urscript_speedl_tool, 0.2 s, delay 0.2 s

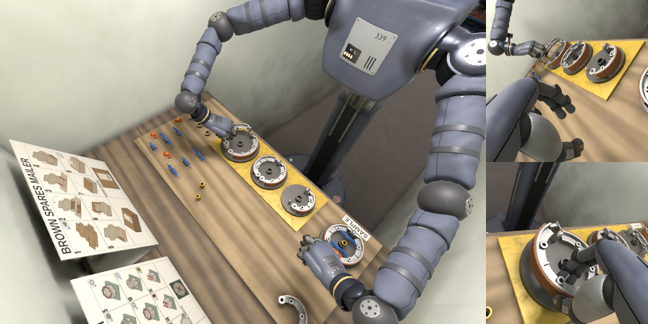R -49 722 601, 6 99 9, 99 -5 -12, 17, tips 15 30 124, 24 64 125, 7 61 125, -10 43 56, -22 42 51. L 203 656 133, -17 97 17, 25 21 -95, 35, tips 15 -21 124, 24 -72 125, 6 -72 125, -10 -40 66, -21 -39 60. Base. Camera 800, 3 83 55, 100 -3 0

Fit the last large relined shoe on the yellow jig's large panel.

speedl(in_tool([0.002, 0.004, 0.009, 0.00, 0.00, 0.00]), a=5) # right
rq_move(249) # right
set_thumb([0.000, 0.000, 0.000]) # right
set_index([0.000, 0.000, 0.000]) # right
set_middle([0.000, 0.000, 0.000]) # right
set_ring([0.000, 0.000, 0.000]) # right
set_little([0.000, 0.000, 0.000]) # right
speedl(in_tool([0.000, 0.000, 0.000, 0.00, 0.00, 0.00]), a=5) # left
rq_move(161) # left
set_thumb([0.000, 0.000, 0.000]) # left
set_index([0.000, 0.000, 0.000]) # left
set_middle([0.000, 0.000, 0.000]) # left
set_ring([0.000, 0.000, 0.000]) # left
set_little([0.000, 0.000, 0.000]) # left
set_base([0.000, 0.000, 0.00])
